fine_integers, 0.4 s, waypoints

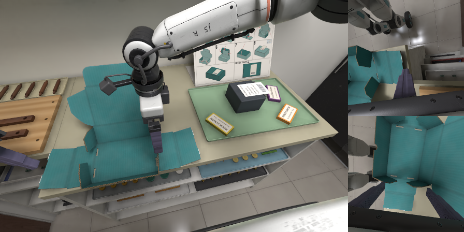R 427 -16 949, 0 0 -100, 100 -2 0, 128. L 417 366 893, 0 -34 -94, 1 94 -34, 0. Base. Head -12 50. Camera 145 -16 1344, 63 -13 -77, -21 -98 0
42680,-1623,94889,22424,21995,32,12795,41720,36645,89258,-230,-30916,5451,0,0,0,0,-2075,8733

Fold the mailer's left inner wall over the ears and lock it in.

41263,-1412,93273,22424,21997,30,12795,41720,36655,89239,-226,-30916,5448,0,0,0,-3,-2052,8725
